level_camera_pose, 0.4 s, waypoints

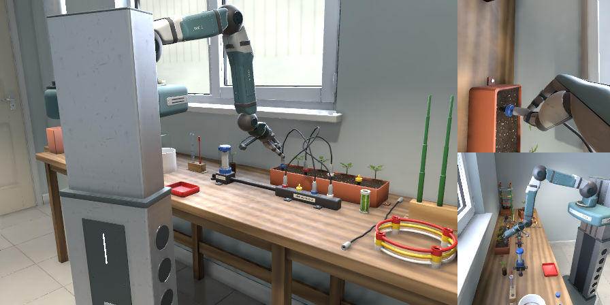R 209 329 1394, 66 75 -4, 16 -9 98, 0, tips 14 37 124, 16 56 125, 6 44 71. Base. Camera 459, -1 22 98, 100 2 0
R552582599566575496516491598000t500500500i500500500m500500500 B500500500

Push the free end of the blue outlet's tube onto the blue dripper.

R552583599t504525490i505476489m500500495
